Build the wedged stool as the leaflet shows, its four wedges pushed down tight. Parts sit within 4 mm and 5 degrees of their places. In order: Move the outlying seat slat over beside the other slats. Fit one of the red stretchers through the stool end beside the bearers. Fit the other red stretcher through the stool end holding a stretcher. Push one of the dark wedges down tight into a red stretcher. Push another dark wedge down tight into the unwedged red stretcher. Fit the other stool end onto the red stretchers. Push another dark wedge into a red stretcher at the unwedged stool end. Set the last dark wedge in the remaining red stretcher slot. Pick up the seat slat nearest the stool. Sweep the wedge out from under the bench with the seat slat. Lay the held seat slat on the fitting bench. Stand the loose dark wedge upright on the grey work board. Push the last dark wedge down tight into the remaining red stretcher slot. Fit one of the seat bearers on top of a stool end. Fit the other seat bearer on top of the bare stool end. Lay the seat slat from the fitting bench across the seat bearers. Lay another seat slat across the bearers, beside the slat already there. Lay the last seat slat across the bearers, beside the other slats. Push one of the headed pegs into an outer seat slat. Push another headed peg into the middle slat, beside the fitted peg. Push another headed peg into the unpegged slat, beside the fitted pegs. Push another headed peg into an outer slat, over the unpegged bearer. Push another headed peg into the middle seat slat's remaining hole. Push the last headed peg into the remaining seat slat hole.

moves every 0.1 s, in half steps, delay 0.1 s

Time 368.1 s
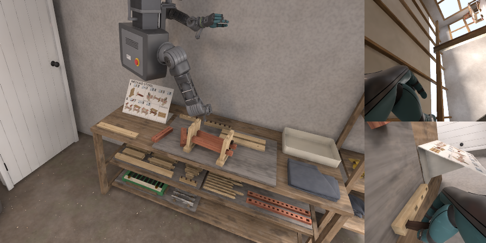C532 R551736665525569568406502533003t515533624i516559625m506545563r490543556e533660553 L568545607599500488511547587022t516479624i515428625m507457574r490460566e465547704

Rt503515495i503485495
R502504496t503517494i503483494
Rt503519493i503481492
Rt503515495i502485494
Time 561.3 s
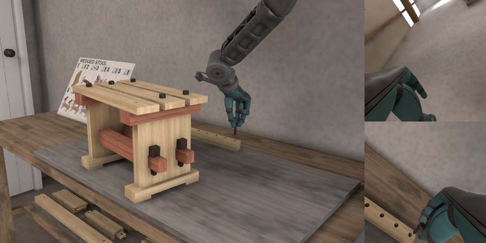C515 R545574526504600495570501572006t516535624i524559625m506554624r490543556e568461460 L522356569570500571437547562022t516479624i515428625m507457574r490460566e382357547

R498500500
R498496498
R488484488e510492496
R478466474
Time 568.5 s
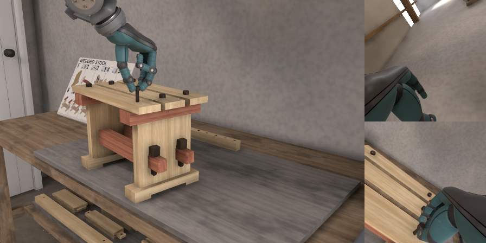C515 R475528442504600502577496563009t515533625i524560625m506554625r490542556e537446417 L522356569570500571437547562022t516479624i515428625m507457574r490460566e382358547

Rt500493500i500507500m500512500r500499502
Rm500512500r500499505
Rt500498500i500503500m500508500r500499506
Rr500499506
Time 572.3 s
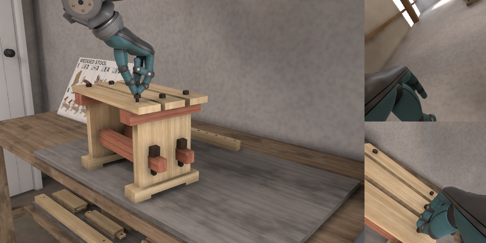C515 R474531442504600502577496563000t514545623i524549625m506552623r490543556e535448418 L522356569570500571437547562022t516479624i515428625m507457574r490460566e382357547

R504518502
hold
hold
hold
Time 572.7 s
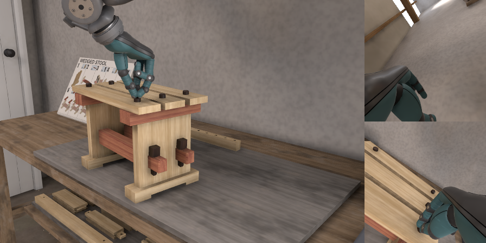C515 R474533442504600502577496563000t514545623i524549625m506552623r490544556e535448419 L522356569570500571437547562022t516479624i515428625m507457574r490460566e382357547

R502486502
R500460502t502512496i497494498m500496499
R498428500t501500499i500504500m500505501r500499502
R498410498t500477502i503522502m500522502r500497506
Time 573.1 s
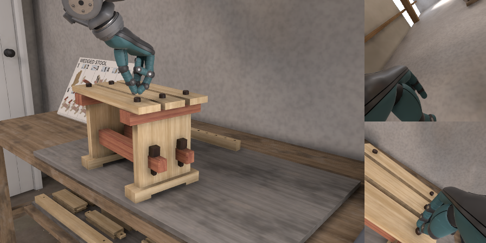C515 R474525442504600502577496563000t514544624i524551626m506553624r490543556e537445417 L522356569570500571437547562022t516479624i515428625m507457574r490460566e382357547

R498406498t501462501i502539501m501533501r500499507
R498414500500500500500t500463501i500533499m500528501r500498507
R498432500i498521497m500518499r500499505
R500450500t500491499i498507498
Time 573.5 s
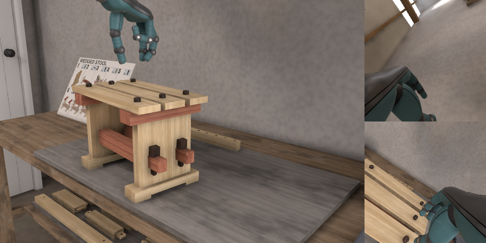C515 R474508442504600501577496563060t515509625i525585627m507584626r490541564e540439413 L522356569570500571437547562022t516479624i515428625m507457574r490460566e382357547

R500474500
hold
hold
hold
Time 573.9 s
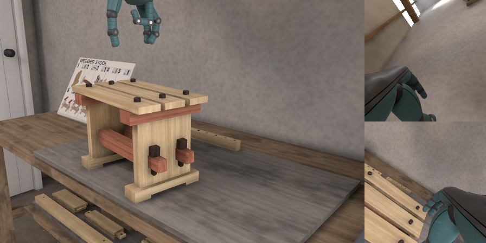C515 R474504442504600501577496563069t515504625i524589626m507589625r490540566e540437413 L522356569570500571437547562022t516479624i515428625m507457574r490460566e382357547

hold
hold
R500500500
hold
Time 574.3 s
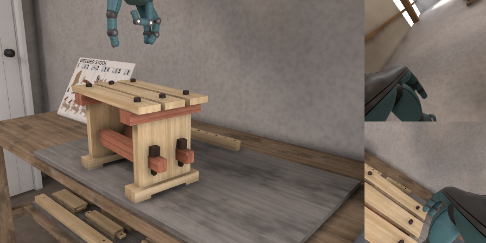C515 R474504442504600502577496563070t515504625i524589626m507589625r490540566e540438413 L522356569570500571437547562022t516479624i515428625m507457574r490460566e382357547

hold
hold
hold
hold
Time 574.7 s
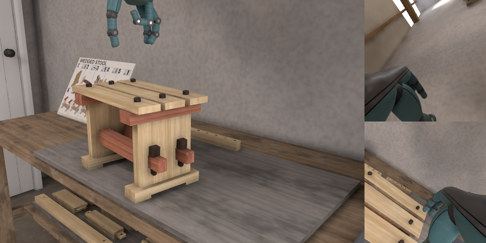C515 R474504442504600502577496563070t515504625i524589626m507589625r490540566e540438413 L522356569570500571437547562022t516479624i515428625m507457574r490460566e382357547

done
